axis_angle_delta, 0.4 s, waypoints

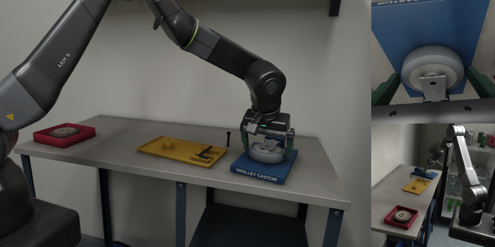R 516 -493 53, 42 -6 -91, 15 99 0, 110. Base. Camera -221 -540 324, 89 36 -27, 38 -92 2

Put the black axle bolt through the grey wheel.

position: 0.7 1.8 3.8; rotation: -0.18 0.33 0.93 9.5; gripper: 7.0
base: 0.0 0.0 0.0
